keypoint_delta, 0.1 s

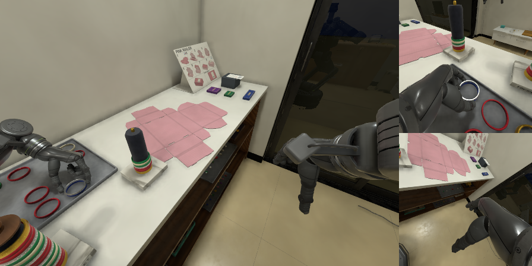R 193 287 214, 0 100 0, 0 0 100, 96, tips 15 -12 123, 21 106 124, 4 106 125, -13 107 122, -28 104 102. L -398 442 315, 26 82 -51, -90 0 -44, 38, tips 15 -10 125, 15 -83 126, 6 -44 74, -10 -40 66, -22 -39 59. Base. Camera 1264, 0 60 80, 100 0 0

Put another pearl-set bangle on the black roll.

R500500500500500500500500500 L499500500505501502496501498t500498499i500502500m500500498r500500498l501500499 B500500500
